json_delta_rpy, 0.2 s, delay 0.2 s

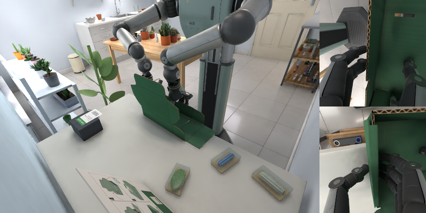R 467 -99 833, 9 17 -98, 6 98 18, 15, tips 0 -15 141, 23 23 145, 0 18 146, -23 17 149. L 391 42 835, -24 1 -97, 97 -8 -24, 62, tips 0 76 144, 23 -19 149, 0 -3 144, -23 -22 147. Base. Camera 999 488 1386, -58 -57 -58, -66 75 -9

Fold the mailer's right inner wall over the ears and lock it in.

{"right": {"position": {"x": 0.4, "y": 0.4, "z": 0.4}, "grip": 0.00, "thumb": {"thumb_x": 0.0, "thumb_y": 2.4, "thumb_z": -1.4}, "index": {"index_x": 0.0, "index_y": -2.5, "index_z": -0.7}, "middle": {"middle_x": 0.0, "middle_y": -2.8, "middle_z": -1.0}, "ring": {"ring_x": 0.0, "ring_y": -1.9, "ring_z": -1.0}}, "left": {"position": {"x": 0.2, "y": 0.5, "z": -0.1}, "grip": 0.37}}
